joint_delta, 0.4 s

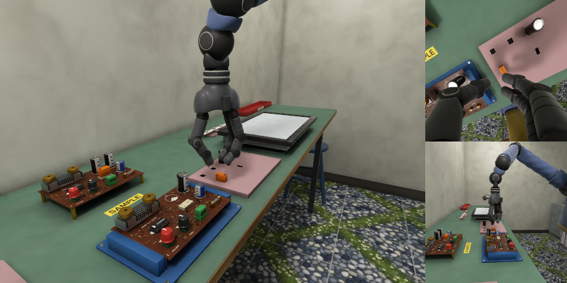R joints 126 12 -121 111 -57 25 -62, 663 51 88, 0 0 -100, -36 -93 0, 21, tips 0 -23 177, 15 21 178, -15 21 178. Torso joints 523. Camera 279 472 311, 65 -69 -31, -73 -69 -1

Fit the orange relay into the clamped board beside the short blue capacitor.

R512503460511534488192501t500501500i500500500m500500500
